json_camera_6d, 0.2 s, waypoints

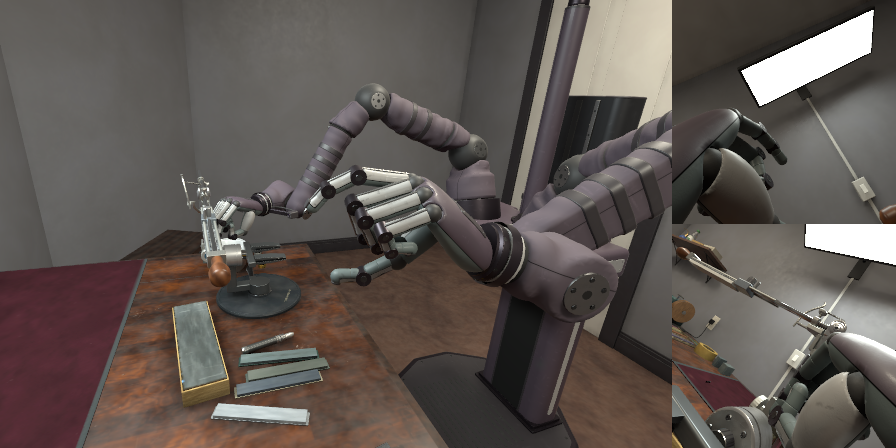R -280 43 869, -45 81 -38, -33 -55 -77, 0, tips 22 46 89, 15 45 141, 6 35 80, -9 32 71, -22 31 63. L -4 17 368, -96 28 7, 28 86 42, 45, tips 15 1 140, 15 -84 140, 7 -35 80, -9 -32 70, -22 -32 63. Camera 500, 4 -94 -33
{"right": {"position": [-0.280, 0.043, 0.869], "rotation": [0.829, 0.226, -0.511, -0.326, -0.547, -0.771], "gripper": 0.000, "thumb": [0.022, 0.046, 0.089], "index": [0.015, 0.045, 0.141], "middle": [0.006, 0.035, 0.080], "ring": [-0.009, 0.032, 0.071], "little": [-0.022, 0.031, 0.063]}, "left": {"position": [-0.004, 0.017, 0.368], "rotation": [-0.056, -0.424, 0.904, 0.279, 0.863, 0.422], "gripper": 0.045, "thumb": [0.015, 0.001, 0.140], "index": [0.015, -0.084, 0.140], "middle": [0.007, -0.035, 0.080], "ring": [-0.009, -0.032, 0.070], "little": [-0.022, -0.032, 0.063]}}

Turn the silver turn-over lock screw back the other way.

{"right": {"position": [-0.279, 0.052, 0.871], "rotation": [0.624, 0.289, -0.726, -0.487, -0.583, -0.651], "gripper": 0.000, "thumb": [0.022, 0.046, 0.089], "index": [0.015, 0.041, 0.140], "middle": [0.006, 0.035, 0.080], "ring": [-0.009, 0.032, 0.071], "little": [-0.022, 0.031, 0.063]}, "left": {"position": [-0.005, 0.018, 0.367], "rotation": [-0.056, -0.423, 0.904, 0.280, 0.863, 0.421], "gripper": 0.045, "thumb": [0.015, 0.001, 0.139], "index": [0.015, -0.085, 0.140], "middle": [0.007, -0.035, 0.079], "ring": [-0.009, -0.033, 0.069], "little": [-0.022, -0.032, 0.063]}}
